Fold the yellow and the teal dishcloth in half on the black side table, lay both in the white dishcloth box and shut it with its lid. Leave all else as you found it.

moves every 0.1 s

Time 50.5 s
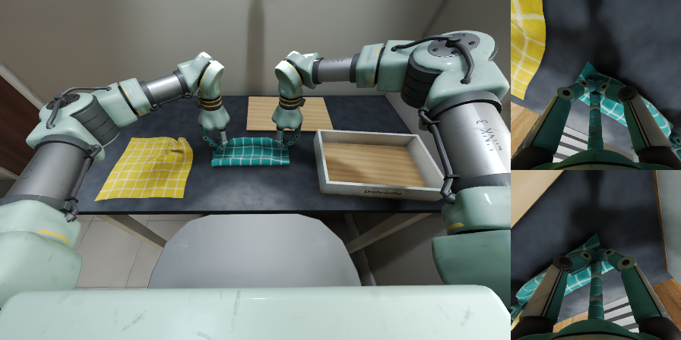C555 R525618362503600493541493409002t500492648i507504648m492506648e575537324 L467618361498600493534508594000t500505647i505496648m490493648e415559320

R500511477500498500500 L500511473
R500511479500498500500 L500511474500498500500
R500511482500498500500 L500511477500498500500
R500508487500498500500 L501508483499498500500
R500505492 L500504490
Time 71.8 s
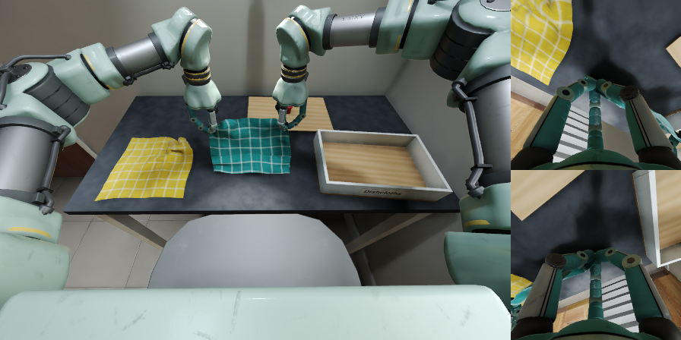C554 R524593362503600496549495413003t500490644i507504644m492504644e576522320 L464593359497600497539504592000t500509648i507496649m495495647e409545318

R500432524500502500500 L501433527
R500435528 L500435533500502500500
R500438532500502500500 L500438536
R500443534500502500500 L500443538500502500500
R500448533500502499500 L500448537500502500500
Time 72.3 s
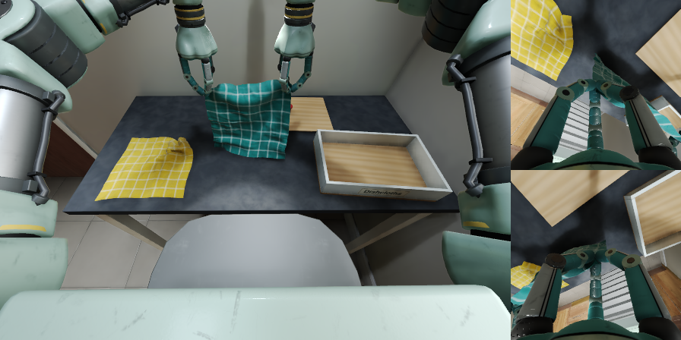C554 R524570375503600496546495412003t500490644i507504644m492504644e564512318 L464570373497600495541506591000t500509648i507496649m495495647e422526319

R500456528 L500455533501502500500
R500464523501502500500 L500463527501502500500
R500474514 L500473517
R499485507 L500484508
hold
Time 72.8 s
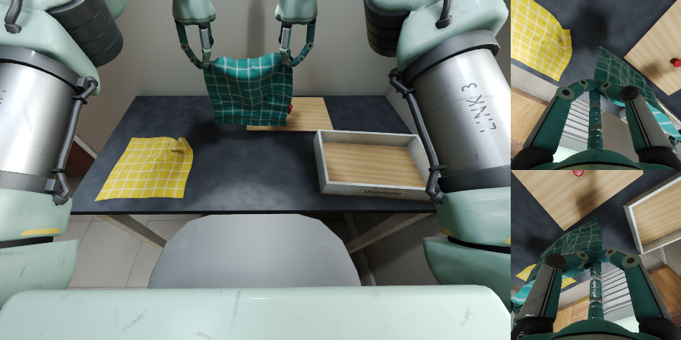C555 R523558382503600496545495411003t500490644i507504644m492504644e545513319 L464559382497600496543505590000t500509648i507496649m495495647e441517320

R500497498
hold
hold
hold
hold
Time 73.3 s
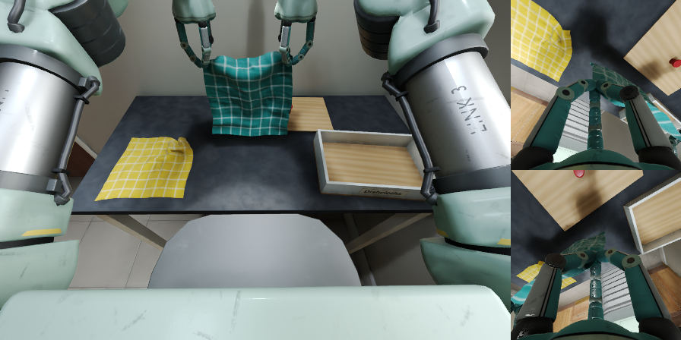C555 R523558383503600496545495411003t500490644i507504644m492504644e543514319 L464558382497600496543505590000t500509648i507496649m495495647e443517319

hold
hold
L500500495
hold
L500500495
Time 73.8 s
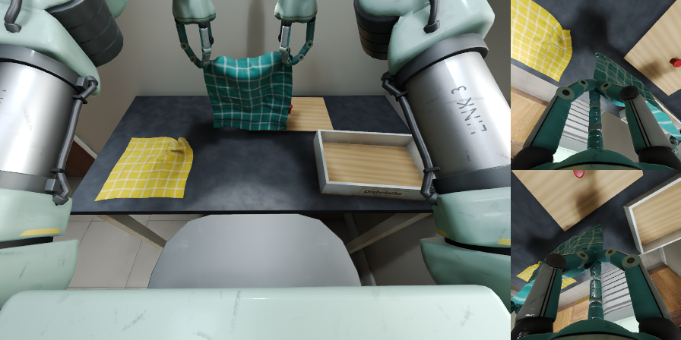C555 R523558383503600496545495411003t500490644i507504644m492504644e543514319 L464558382497600496543505590000t500509648i507496649m495495647e442517319

hold
hold
hold
hold
hold
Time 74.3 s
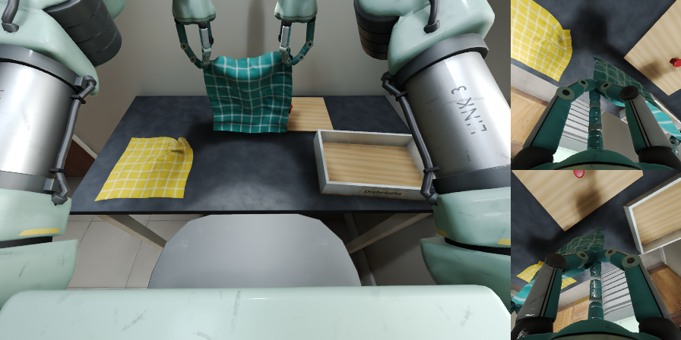C555 R523558383503600496545495411003t500490644i507504644m492504644e543514319 L464558382497600496543505590000t500509648i507496649m495495647e441517319

hold
hold
hold
hold
hold
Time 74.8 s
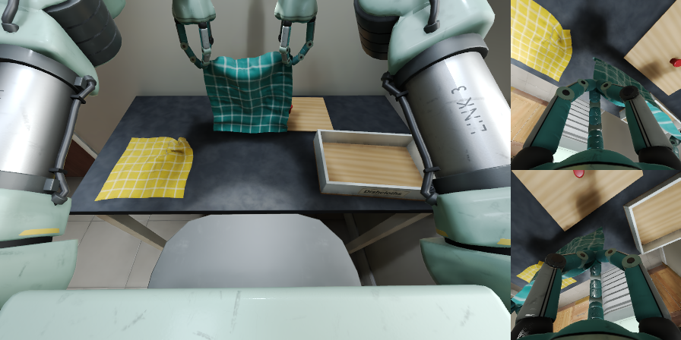C555 R523558383503600496545495411003t500490644i507504644m492504644e543514319 L464558382497600496543505590000t500509648i507496649m495495647e441517319

hold
hold
hold
hold
hold
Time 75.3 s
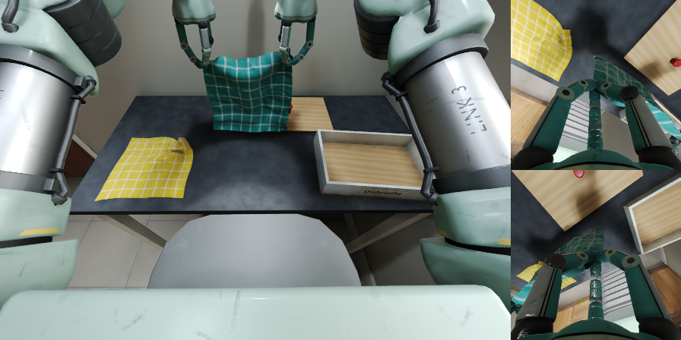C555 R523558383503600496545495411003t500490644i507504644m492504644e543514319 L464558382497600496543505590000t500509648i507496649m495495647e441517319

hold
R502510491 L500509494
R502520486 L500519490
R502532478 L500530482
R501537472 L500536475
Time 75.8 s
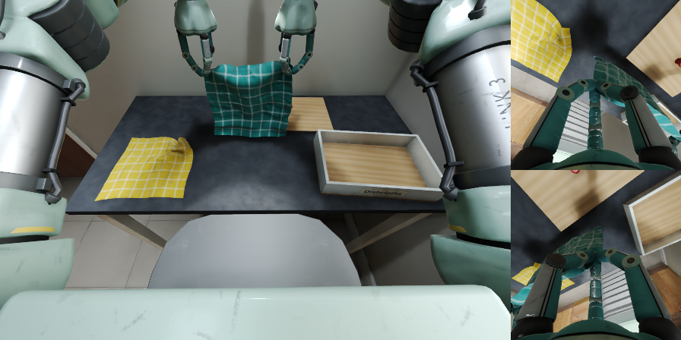C555 R524564380504600496545495411003t500490644i507504644m492504644e552512319 L464564379497600496543505590000t500509648i507496649m495495647e435519320

R500538463 L500537465e451532500
R500535455 L500535456
R500534450 L500534451
R500534448 L500533449
R500536449 L501536450
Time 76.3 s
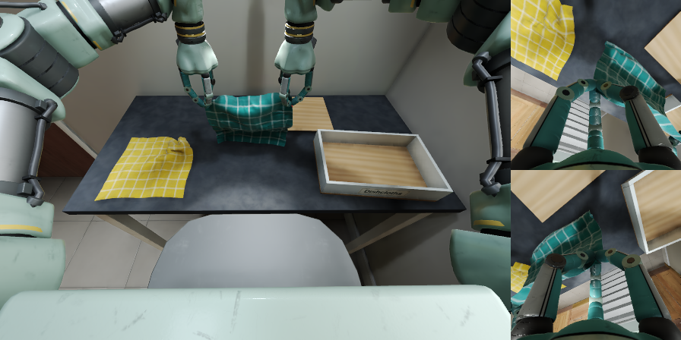C554 R524578363504600497545495411003t500490644i507504644m492504644e572511317 L464578363497600496543505590000t500509648i507496649m495495647e416530319

R500538451 L501538452
R500539452 L500540453
R501540453 L500539453
R501540453e518517501 L500539453
R501539453 L501539453
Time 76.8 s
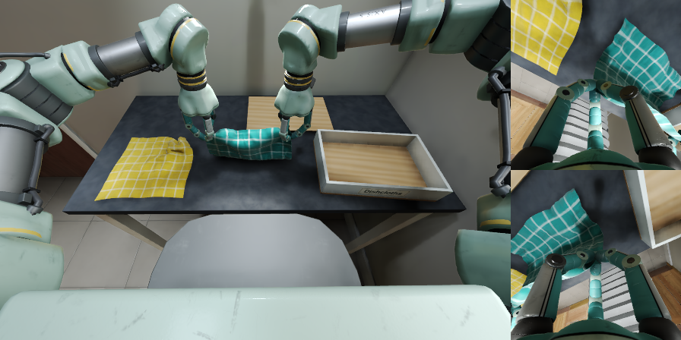C554 R524594345503600497545495411003t500490644i507504644m492504644e582517316 L464594345497600496543505590000t500509648i507496649m495495647e405543316

R501539453 L501540453
R500540453 L501540453
R500539453 L500539453
R500538453 L500538453e489536491
R501532456 L500532456e493533492
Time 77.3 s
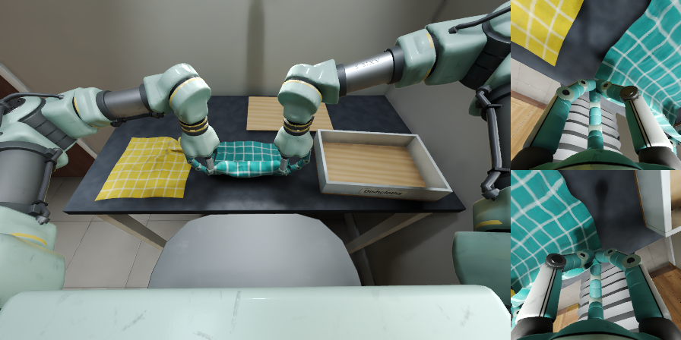C554 R524610328504600496545495411003t500490644i507504644m492504644e586525318 L464610327497600496543505590000t500509648i507496649m495495647e399557313

R501526462 L501526462
R501514480 L501513481
R500502501 L500502502
R500493523 L500494523
R500490538 L500490537
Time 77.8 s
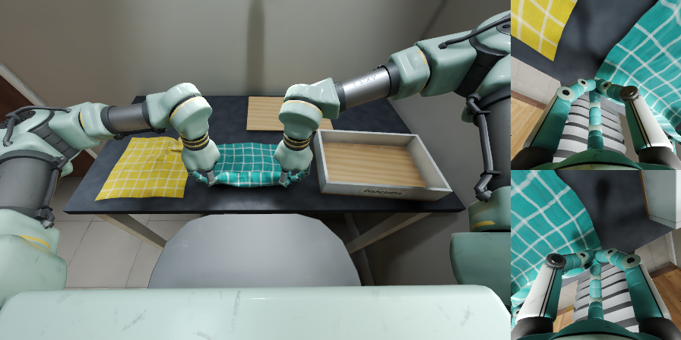C554 R524614325503600496545495411003t500490644i507504644m492504644e587528319 L464614325497600496543505590000t500509648i507496649m495495647e398562312

R500491546 L500491546
R500495549 L500494550
R500498546 L500498547
R500500541 L499499541
R500500528 L499500528
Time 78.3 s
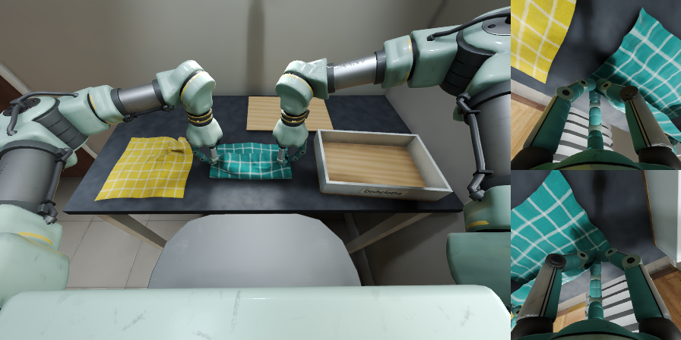C554 R524613343503600496545495411003t500490644i507504644m492504644e583529320 L464613342497600495543506590000t500509648i507496649m495495647e402558314

hold
hold
R500498501 L500498501501500500500
hold
hold
hold
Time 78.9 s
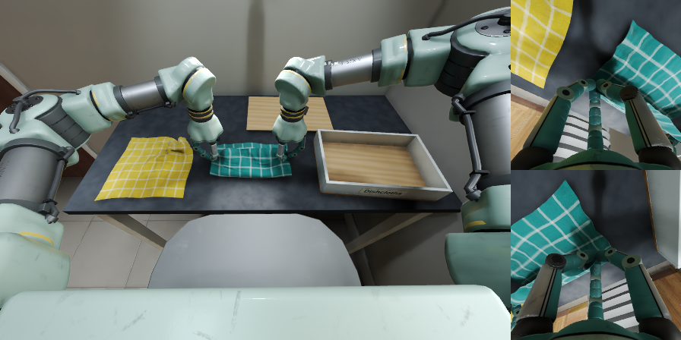C554 R524613346503600496545495411003t500490644i507504644m492504644e582529320 L464613345497600496543505590000t500509648i507496649m495495647e403557315

hold
hold
L501498500
L501498501
hold
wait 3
